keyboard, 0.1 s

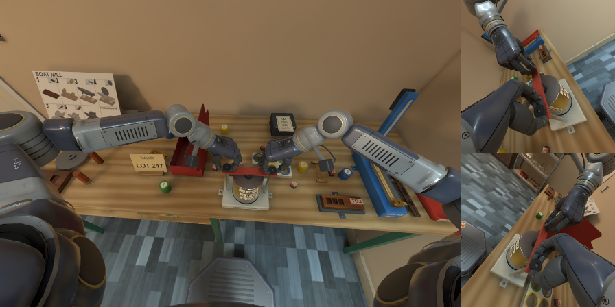R 141 503 312, 0 100 0, -100 0 9, 19, tips 14 28 124, 24 62 125, 5 63 125, -10 41 57, -21 41 52. L -14 503 323, -1 100 0, -100 -1 -9, 19, tips 17 -29 124, 24 -62 125, 7 -64 125, -10 -42 57, -22 -41 52. Base. Camera 712, 0 80 60, 100 0 0

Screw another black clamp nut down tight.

R> d1 w1 e9 x15 L> a1 e9 x15
